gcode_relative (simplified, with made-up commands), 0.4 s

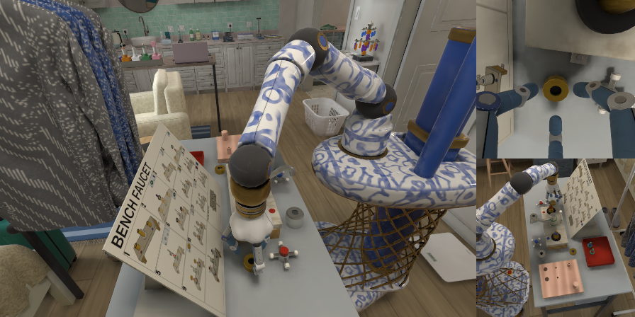R 450 397 47, 0 0 -100, -97 24 0, 51, tips 0 -33 146, 29 17 147, -29 17 147. Base. Camera 446 729 536, 6 -83 -56, -100 -4 -4

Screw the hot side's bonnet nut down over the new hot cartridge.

G91 G1 X0.4 Y0.5 Z-14.3 A0.0 B0.0 C0.0 S50.6
